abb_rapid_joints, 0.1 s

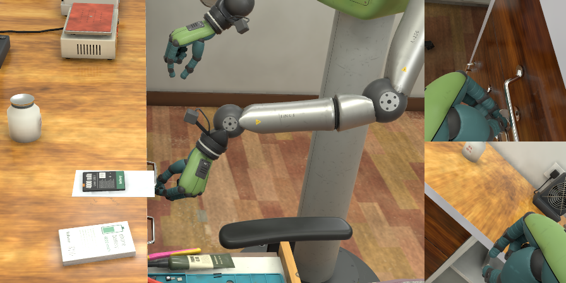R joints 27 36 -59 125 -7 -98 80, 459 -155 876, 20 -7 -98, 91 -35 21, 5, tips 15 33 124, 16 61 125, 6 44 75, -10 40 66, -22 39 60. L joints 27 9 -46 66 5 -48 131, 620 18 703, 41 -69 -59, -44 -72 54, 0, tips 18 -42 123, 17 -54 125, 5 -39 120, -10 -42 56, -22 -42 51. Camera 1235 948 1515, -54 -66 -52, -80 59 8
T_ROB_R: MoveAbsJ [26.8,36.1,-59.4,124.8,-7.2,-98.0,79.8], vmax, fine, tool0;
T_ROB_R: g_MoveTo 4.7;
T_ROB_R: Set_thumb [15.1,32.7,124.0];
T_ROB_R: Set_index [15.7,60.7,125.4];
T_ROB_R: Set_middle [5.7,44.2,74.6];
T_ROB_R: Set_ring [-10.1,40.2,66.1];
T_ROB_R: Set_little [-21.6,39.0,59.8];
T_ROB_L: MoveAbsJ [26.5,8.7,-45.7,66.3,4.5,-48.0,131.2], vmax, fine, tool0;
T_ROB_L: g_MoveTo 0.0;
T_ROB_L: Set_thumb [18.1,-41.8,123.2];
T_ROB_L: Set_index [17.2,-54.1,125.0];
T_ROB_L: Set_middle [5.0,-39.5,119.5];
T_ROB_L: Set_ring [-9.9,-41.8,56.2];
T_ROB_L: Set_little [-21.8,-41.8,50.7];

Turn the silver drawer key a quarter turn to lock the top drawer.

T_ROB_R: MoveAbsJ [26.9,36.0,-59.3,124.5,-7.1,-97.9,79.7], vmax, fine, tool0;
T_ROB_R: g_MoveTo 4.9;
T_ROB_R: Set_thumb [15.0,32.7,124.0];
T_ROB_R: Set_index [15.3,60.9,125.6];
T_ROB_R: Set_middle [5.6,43.9,74.3];
T_ROB_R: Set_ring [-9.4,40.3,66.1];
T_ROB_R: Set_little [-21.1,39.0,59.6];
T_ROB_L: MoveAbsJ [26.4,6.6,-48.6,64.0,-9.5,-49.8,137.2], vmax, fine, tool0;
T_ROB_L: Set_thumb [20.0,-72.1,107.4];
T_ROB_L: Set_index [19.2,-37.3,117.5];
T_ROB_L: Set_middle [5.0,-36.6,116.4];
T_ROB_L: Set_ring [-10.0,-43.2,55.6];
T_ROB_L: Set_little [-21.2,-41.0,51.0];
